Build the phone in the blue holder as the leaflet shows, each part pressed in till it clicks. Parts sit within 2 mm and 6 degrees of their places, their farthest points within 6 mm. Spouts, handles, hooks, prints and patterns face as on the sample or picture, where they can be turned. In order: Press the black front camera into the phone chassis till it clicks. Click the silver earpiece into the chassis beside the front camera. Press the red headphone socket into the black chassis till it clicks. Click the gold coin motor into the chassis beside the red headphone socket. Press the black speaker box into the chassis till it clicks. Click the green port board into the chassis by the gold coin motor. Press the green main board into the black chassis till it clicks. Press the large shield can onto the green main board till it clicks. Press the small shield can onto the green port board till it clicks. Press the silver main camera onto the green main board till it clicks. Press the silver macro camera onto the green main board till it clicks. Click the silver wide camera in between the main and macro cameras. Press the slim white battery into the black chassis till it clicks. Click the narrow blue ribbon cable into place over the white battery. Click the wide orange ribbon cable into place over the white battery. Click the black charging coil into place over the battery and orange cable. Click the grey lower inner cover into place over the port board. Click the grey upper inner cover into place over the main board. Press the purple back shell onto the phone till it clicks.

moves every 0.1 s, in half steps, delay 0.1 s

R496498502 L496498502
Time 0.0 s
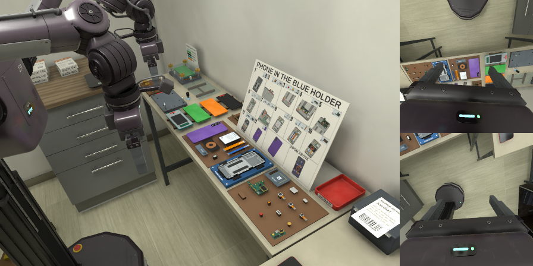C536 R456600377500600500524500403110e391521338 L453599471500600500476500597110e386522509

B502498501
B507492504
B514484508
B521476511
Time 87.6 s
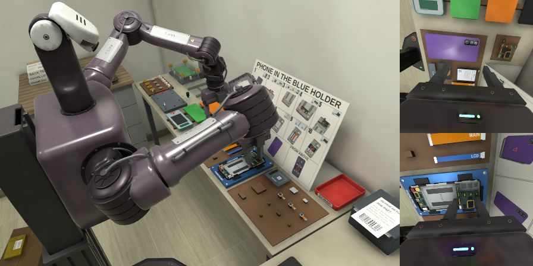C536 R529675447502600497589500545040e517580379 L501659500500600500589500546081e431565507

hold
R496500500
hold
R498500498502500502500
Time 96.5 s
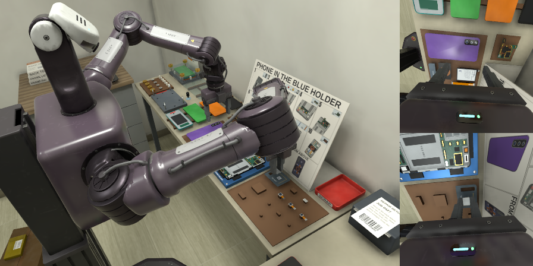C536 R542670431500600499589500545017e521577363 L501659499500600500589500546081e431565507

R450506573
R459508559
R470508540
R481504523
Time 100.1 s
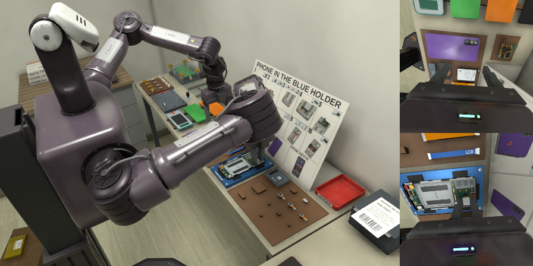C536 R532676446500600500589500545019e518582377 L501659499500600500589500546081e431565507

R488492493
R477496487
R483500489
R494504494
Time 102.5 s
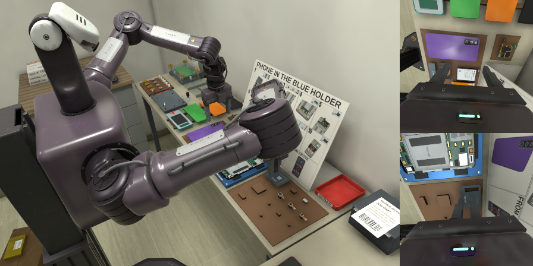C536 R545671422500600500589500545015e522577353 L502659499500600500589500546081e431565507

R553504419
R553506423e500502460
R542508437e498500474
R529506454
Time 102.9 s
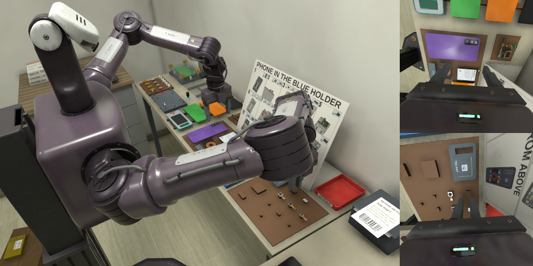C536 R557672405499600500589500545015e522577342 L502659499500600500589500546081e430565507

R516504473
R507502488
hold
R498498498
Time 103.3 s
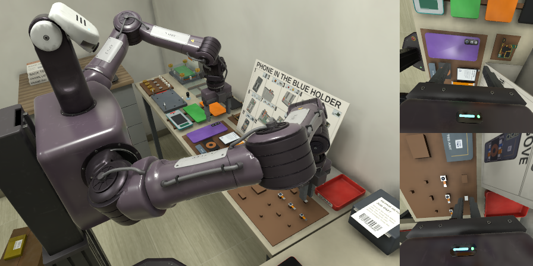C536 R560673400499600500589500546015e522577340 L502659499500600500589500546081e431565507

R498498498
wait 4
R496498502
hold
hold
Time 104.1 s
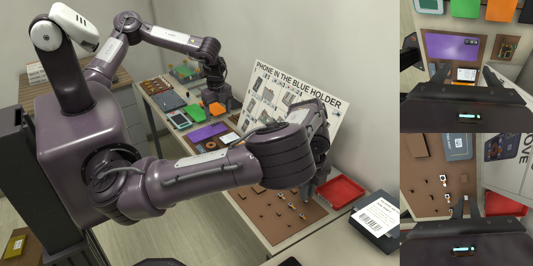C536 R561673400500600500589500545015e522577340 L502659499500600500589500546081e431565507

hold
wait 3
R498508498
R498518496
R498518496
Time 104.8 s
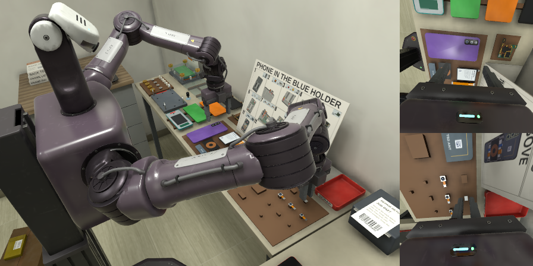C536 R560674400500600500589500546015e523578341 L501659499500600500589500546081e431565507

R498512498
R498506500
R498504500
hold
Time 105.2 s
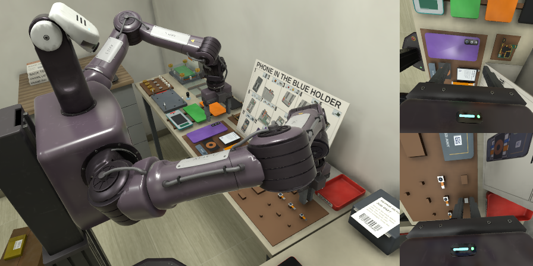C536 R560677400500600500589500545015e523579341 L502659499500600500589500546081e431565507

hold
R496498498500500498493
hold
R498498498500500500500
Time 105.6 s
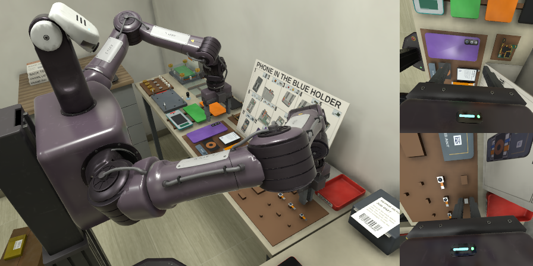C536 R560677400500600500589500545015e523579341 L502659499500600500589500546081e431565507

hold
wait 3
R498498500500500500497
hold
hold
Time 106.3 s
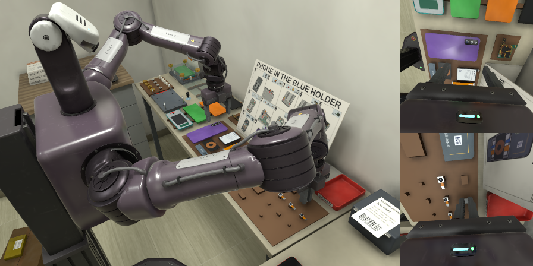C536 R560677400500600500589500545009e523579341 L502659499500600500589500546081e431565507

hold
R498500498500500500506
hold
hold
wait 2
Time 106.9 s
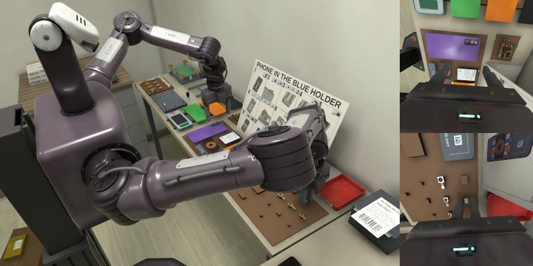C536 R560678400500600500589500545015e523579341 L502659499500600500589500546081e431565507

hold
R498498500500500500493
hold
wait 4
R498498498500500498497
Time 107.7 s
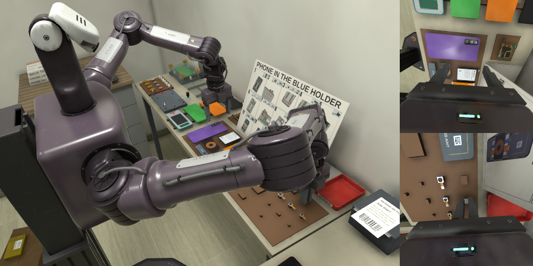C536 R560677400500600500589500545009e523579341 L502659499500600500589500546081e431565507

hold
hold
hold
R498486498
R494476500
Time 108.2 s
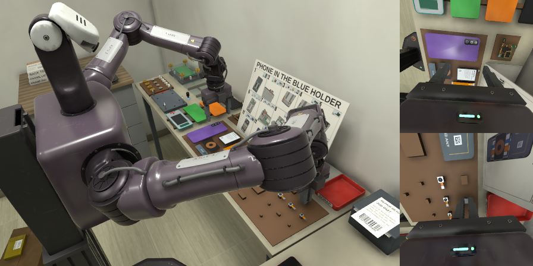C536 R560677400500600500589500545009e523579341 L502659499500600500589500546081e431565507

R481478509
R463486520
R444488535
R429488546e499490522
